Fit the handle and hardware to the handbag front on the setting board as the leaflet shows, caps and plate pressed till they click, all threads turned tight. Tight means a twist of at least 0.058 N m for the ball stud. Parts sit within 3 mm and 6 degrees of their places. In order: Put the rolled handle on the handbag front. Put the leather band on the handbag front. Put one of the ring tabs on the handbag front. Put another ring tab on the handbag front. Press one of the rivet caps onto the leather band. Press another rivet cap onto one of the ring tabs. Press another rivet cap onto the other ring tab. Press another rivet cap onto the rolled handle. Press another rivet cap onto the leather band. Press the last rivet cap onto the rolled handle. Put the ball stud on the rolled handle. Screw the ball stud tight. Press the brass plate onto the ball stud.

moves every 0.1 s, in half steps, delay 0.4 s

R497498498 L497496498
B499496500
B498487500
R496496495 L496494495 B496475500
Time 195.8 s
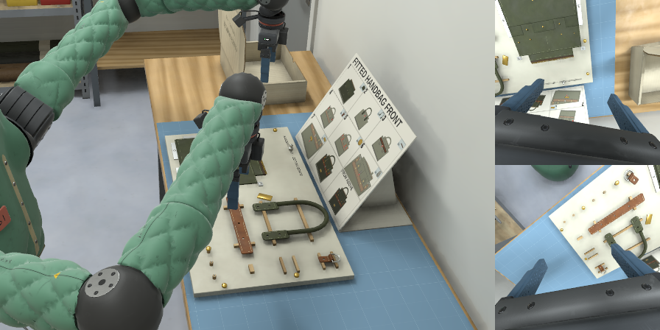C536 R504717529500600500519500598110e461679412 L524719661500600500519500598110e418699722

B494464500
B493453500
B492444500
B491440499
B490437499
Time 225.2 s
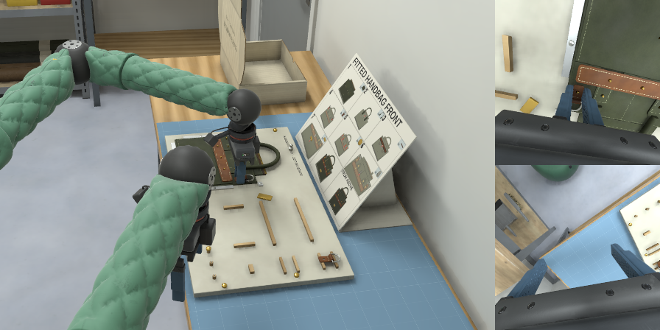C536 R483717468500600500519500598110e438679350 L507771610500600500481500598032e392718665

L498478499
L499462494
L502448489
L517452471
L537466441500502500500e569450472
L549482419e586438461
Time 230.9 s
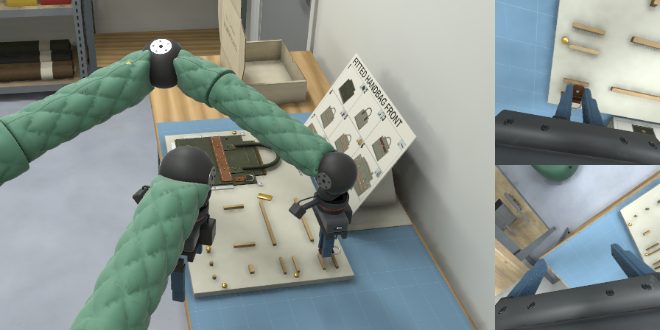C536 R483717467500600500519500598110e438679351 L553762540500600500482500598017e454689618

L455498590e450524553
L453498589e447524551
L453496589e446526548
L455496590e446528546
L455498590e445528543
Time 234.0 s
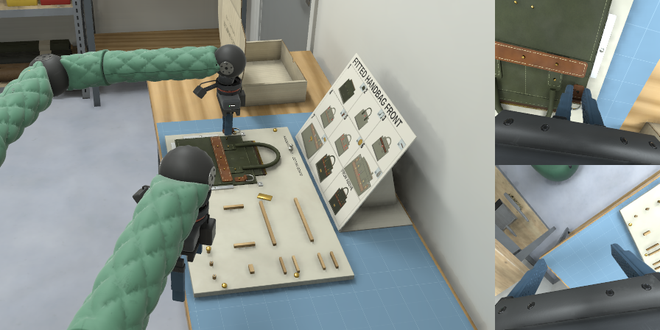C536 R483717468500600500519500598110e438679350 L498765657500600500482500598017e373731669

L498502499
L498502499
L497502498
L497502498
L498502499
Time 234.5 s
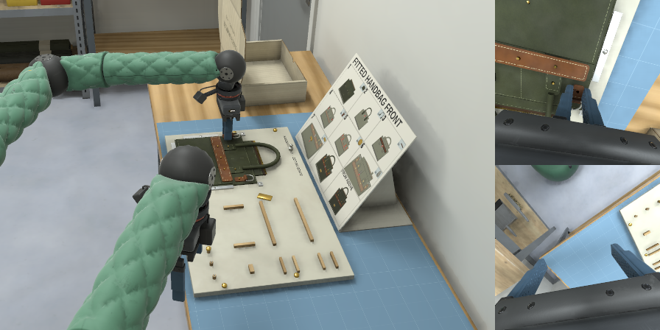C536 R483717468500600500519500598110e438679350 L498770657500600500481500598017e373731669

L498502499
hold
hold
L497498498500500500510
L497498498500500500509
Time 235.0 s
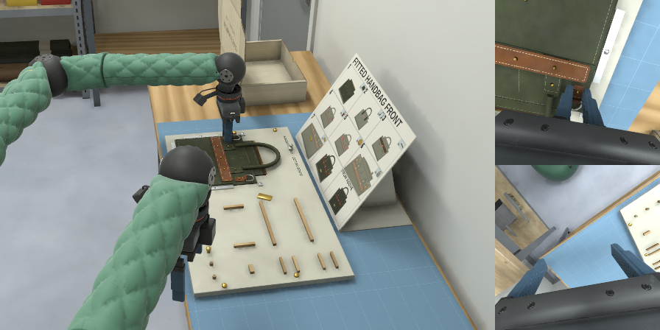C536 R483717468500600500519500598110e438679350 L498771657500600500481500598017e372731669

hold
hold
L498494499500502500500
L498488499500506500500
L497482498500522500500
L497476498500544500500
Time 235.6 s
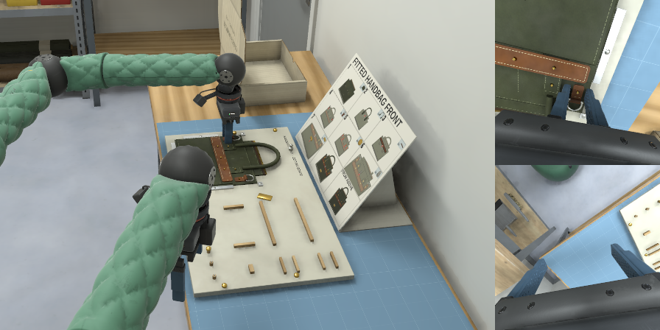C536 R483717468500600500519500598110e438679350 L498771657500600500481500598026e372732669

L498470499500558500500
L501462503500562500500
L504464512500562500500e519492496
L508474524500564500500
L511486531500564500500
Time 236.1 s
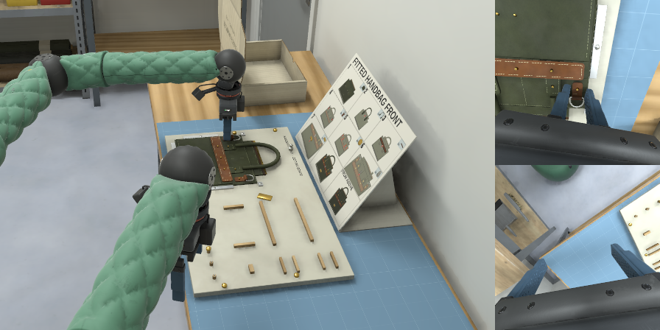C536 R483717468500600500519500598110e438679350 L498766657500600500516500599026e373731669

L511498534500564500500
L510506528501560498500
L507510519501552498500
L502510511500544500500
L500508507500530500500
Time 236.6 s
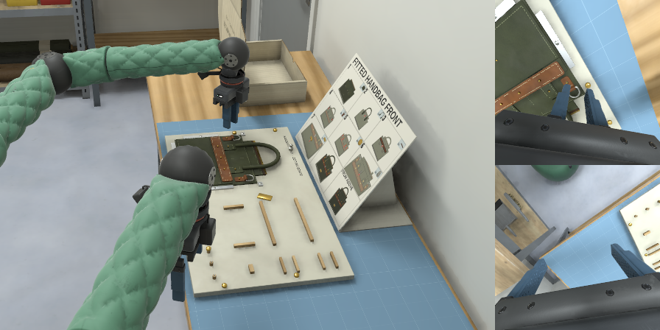C536 R483717468500600500519500598110e438679350 L501763664500600499565501576026e376729669

L499504504501516498500
L497500501501506498500
L497496498500502500500
hold
L499496497
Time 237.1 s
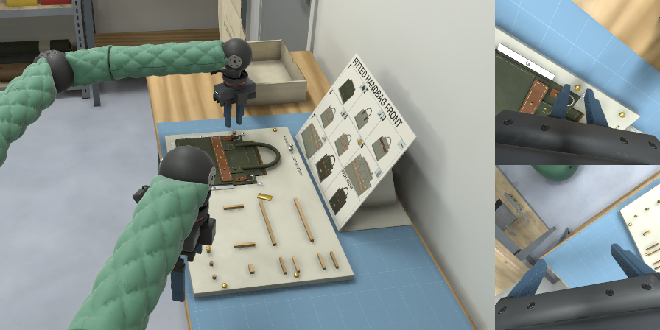C536 R483717468500600500519500598110e438679350 L502766668500600500587500549026e376728669

hold
hold
hold
L499496497
hold
hold
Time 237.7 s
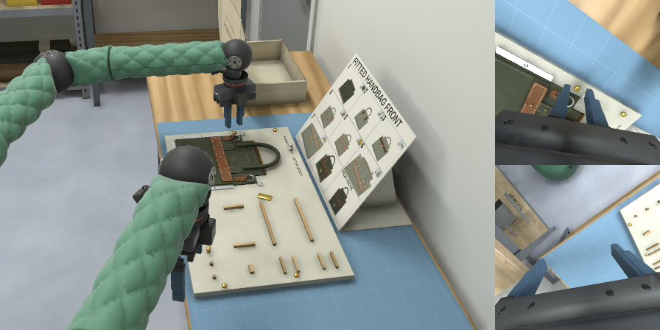C536 R483717468500600500519500598110e438679350 L502766668500600500587500549026e376728669

hold
L496506499500500500496
L496514499
L496518499
L498516499
L498512499501500498500
L498506499
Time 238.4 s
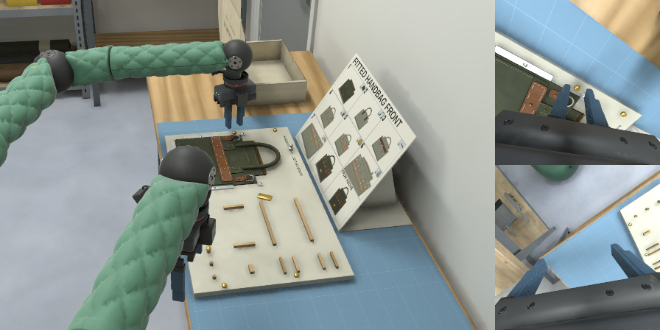C536 R483717468500600500519500598110e438679350 L502768668500600500587500549024e376728669

L497502498
hold
L498496499
hold
hold
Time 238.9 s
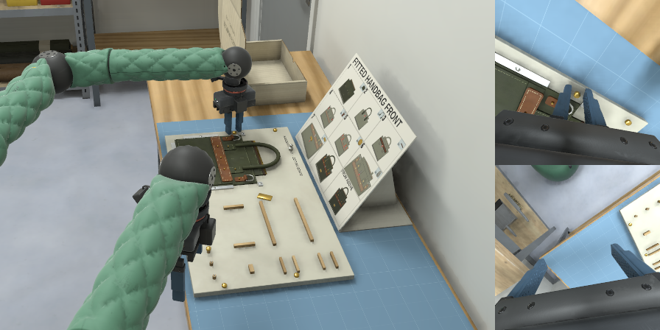C536 R483717468500600500519500598110e438679350 L502772668500600500587500549022e375729669

hold
L497496498500500500478
hold
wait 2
L498490499500498500500
L498482499500494500500
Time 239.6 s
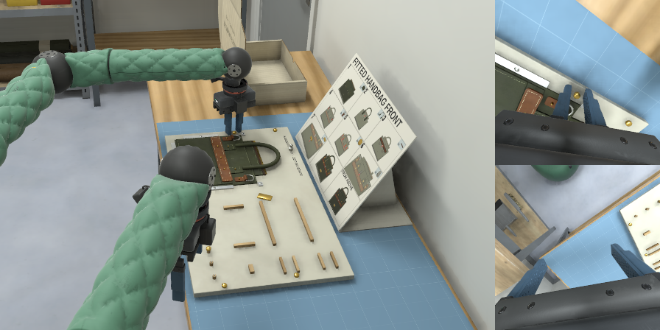C536 R483717468500600500519500598110e438679350 L502772668500600500587500549011e375729669

L497472498500480500500
L498464496502456501500
L492458487502442501500e515496496
L484456470500438500500e506502499
L476466457500438500500e496508499
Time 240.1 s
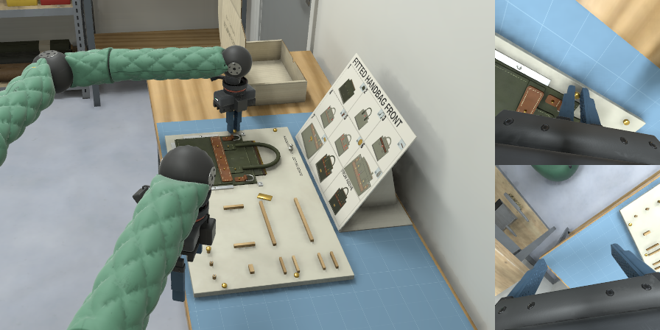C536 R483717468500600500519500598110e438679350 L502769668500600500584500555011e376728669

L471484447500438500500
L467496442500436500500
L468502440499436502500
L472502445498440499500
L477506456498448499500
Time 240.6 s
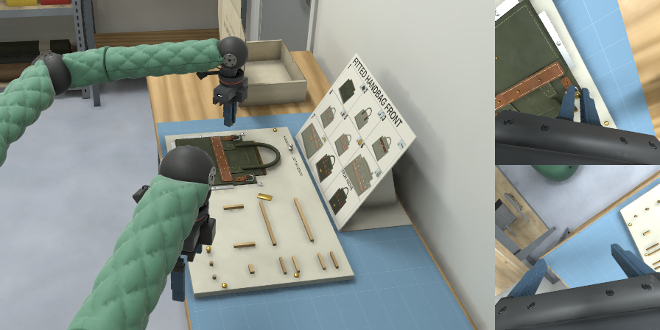C536 R483717468500600500519500598110e438679350 L498761659500600501540499592011e374731669

L481508468499458502500
L487506477499470502500
L493504486500482500500
hold
L497496498
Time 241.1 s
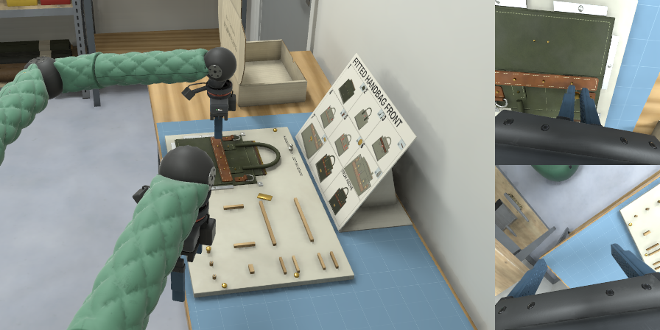C536 R483717468500600500519500598110e438679350 L491764647499600500489500599011e369734670

Le508504498
hold
hold
hold
hold
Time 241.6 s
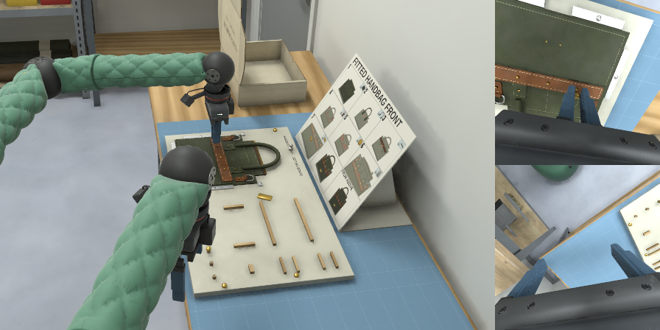C536 R483717468500600500519500598110e438679350 L490764645499600500481500598011e369735669

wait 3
L498506499
L498514499
L498514499
L498512499
L497506498
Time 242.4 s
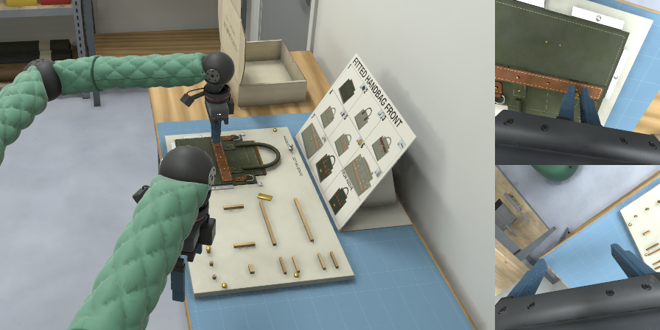C536 R483717468500600500519500598110e438679350 L490765645499600500481500598011e369735669

L497504498
L498502499
L498504499
L498504499
L497506498
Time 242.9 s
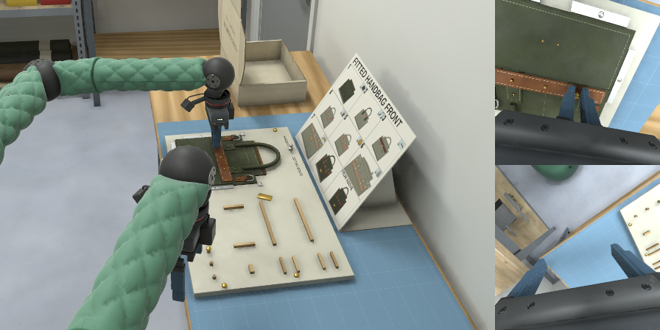C536 R483717468500600500519500598110e438679350 L490769645499600500481500598011e368735669

L498510499
L498512499
L498512499
hold
L497504501
